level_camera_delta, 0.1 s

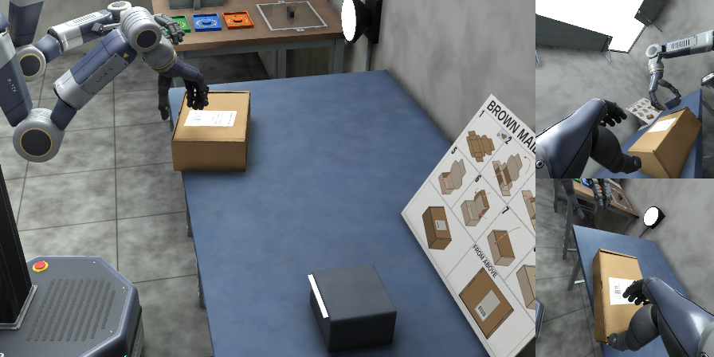R -198 680 1308, -4 100 -7, 61 8 79, 68, tips 15 5 125, 21 88 125, 4 89 126, -12 89 122, -27 89 109. L -257 656 1571, 55 58 -61, -39 82 43, 70, tips 15 -4 125, 21 -89 126, 4 -89 125, -12 -89 122, -27 -91 109. Base. Camera 1638, 0 55 83, 100 0 0

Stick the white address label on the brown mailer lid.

R502484456507506494501t500500500i500500500m500500499r500500500l500501499 L499500500500500500501t500500500i500500500m500500500r500501500l500499500 B500500500
